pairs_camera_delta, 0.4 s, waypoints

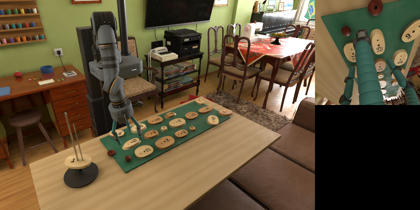R -136 155 997, 14 80 58, -93 -10 36, 103. Base. Camera 1526, -1 -87 -49

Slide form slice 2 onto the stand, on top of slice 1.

position x=+110 y=-7 z=+31 rotation rx=-4.8 ry=-31.3 rz=-22.6 | base forward=+0 left=+0 turn_left=+0.0
